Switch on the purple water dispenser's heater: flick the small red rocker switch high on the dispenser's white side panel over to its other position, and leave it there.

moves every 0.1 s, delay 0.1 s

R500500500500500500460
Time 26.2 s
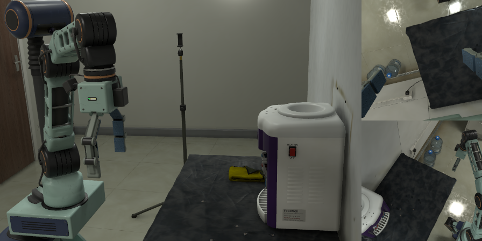C516 R459577463500600500521500598138e418529537

R507502504502500498460
R518506511504500496460
R530510518507500493460
R539511524509500491460
R543512527510500489460
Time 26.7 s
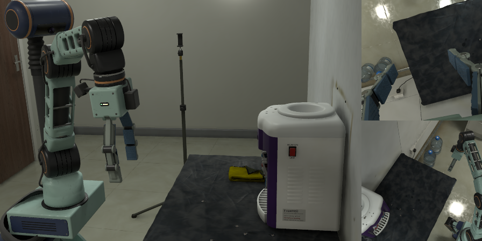C516 R471581470509599510520488597085e420530537

R544512530510500489460
R544512530510500489460
R544512530510500489460
R543511529510500489460
R543511530511500488500
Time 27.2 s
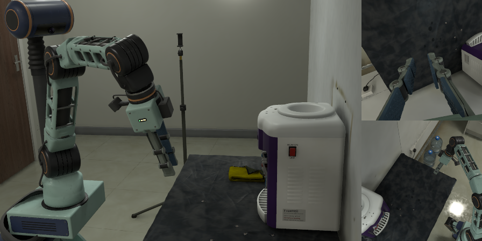C516 R493587485526593526517469593020e421530537

R543511529511500488500
R543511530510500489500
R543510530510500489500
R543510530510500488500
R543510528510500489500
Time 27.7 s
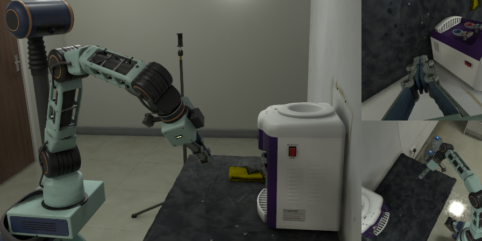C516 R516593502544579544508448585000e425532536

R544510530511501489500
R544510530511501488500
R543510530510500488500
R543509529510500489500
R544509529510501489500
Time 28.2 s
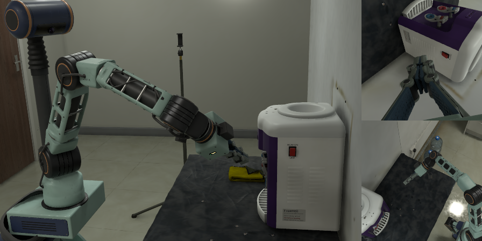C516 R542599521559556559495430571000e433538530

R543509527510501488500
R544509528510500488500
R544509526510500489500
R545508526510501489500
R540506520509501490500
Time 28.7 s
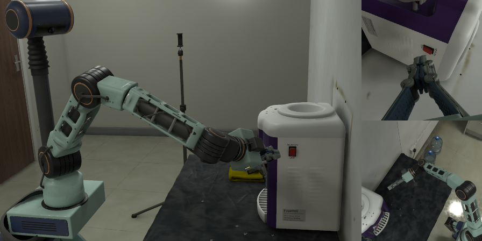C516 R566604536567531567480420557000e445549523

R532504515507501492500
R520502507504501495500
hold
R501500500
hold
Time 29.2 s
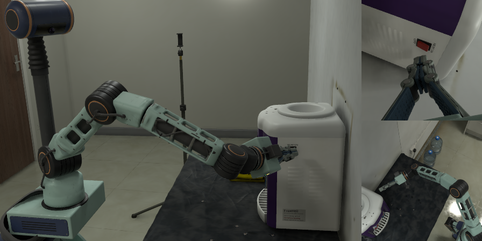C516 R576605540570521569474418551000e451556521

hold
R504501504
R510503511
R512505515
R508503513
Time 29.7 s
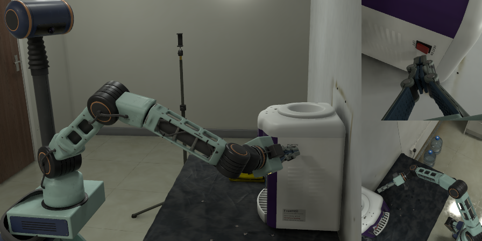C516 R579606544570521569474418551000e453557522

R504500509
R501500505
hold
hold
R495500493500500500540
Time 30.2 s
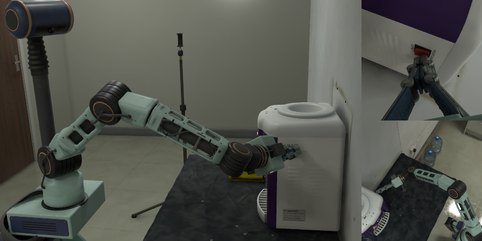C516 R580606546570521568474418551000e453557523

R487499482500500500540
R476498472500500500540
R466497468500500500540
R461497469500500500540
R459497471500499500540
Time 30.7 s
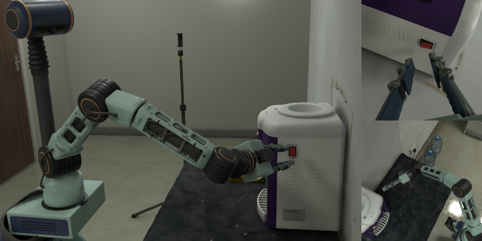C516 R568605534571521568474418552039e447554519

R462497475500499500540
R468498481500499500540
R482499489500499500540
R495500496500499500540
R500500500500500500535
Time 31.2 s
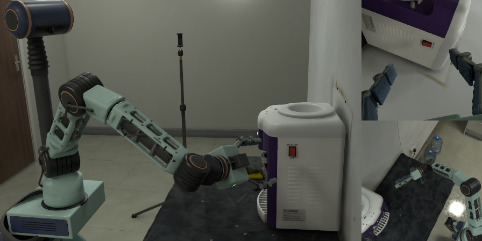C516 R553604524570520568474418551110e436549516

hold
R500500500
hold
hold
hold
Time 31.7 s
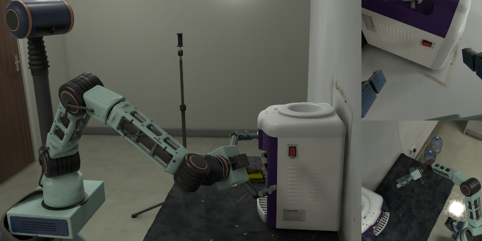C516 R553604524570520568474418551138e436549516

hold
hold
hold
hold
hold
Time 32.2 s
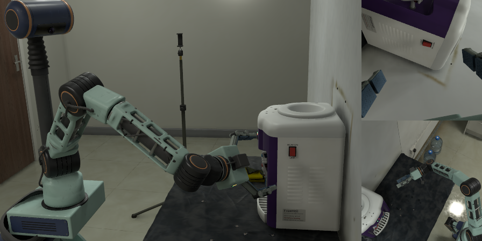C516 R553604524570520568474418551138e436549516

hold
hold
hold
hold
hold
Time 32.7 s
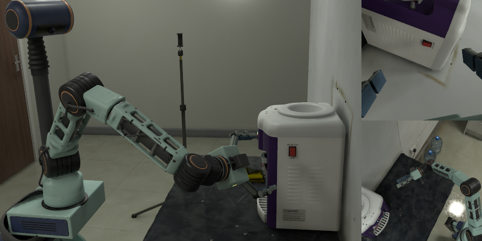C516 R553604524570520568474418551138e436549516

done
